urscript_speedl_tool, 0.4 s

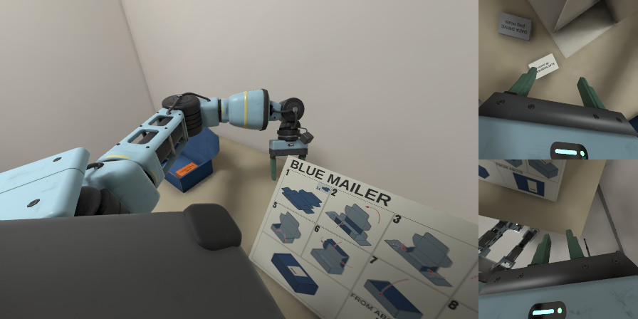R 308 213 -151, 16 97 20, 98 -12 -18, 31. L 160 357 401, 4 92 -38, -100 1 -9, 80. Base. Head 59 36. Camera 478, 0 59 81, 100 0 0

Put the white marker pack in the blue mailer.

speedl(in_tool([0.000, 0.000, 0.000, 0.00, 0.00, 0.00]), a=5) # right
rq_move(184) # right
speedl(in_tool([-0.003, -0.066, 0.013, -0.31, 0.04, 0.63]), a=5) # left
rq_move(69) # left
set_base([0.000, 0.000, 0.000])
set_head([0.00, 0.00])
